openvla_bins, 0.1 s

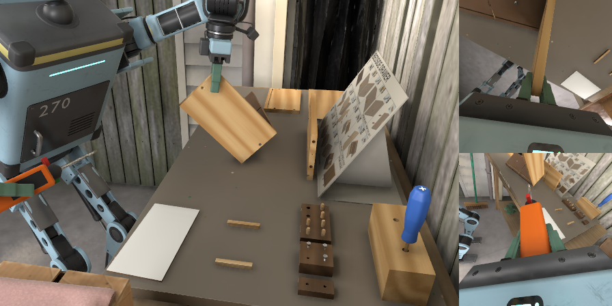R -361 69 674, 72 8 69, 69 -23 -68, 42. L -38 -168 978, -12 89 44, 13 46 -88, 15. Base. Camera 551, 0 -89 -46

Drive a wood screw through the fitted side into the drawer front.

128 128 128 128 128 128 74 121 133 130 129 133 117 0 128 128 128
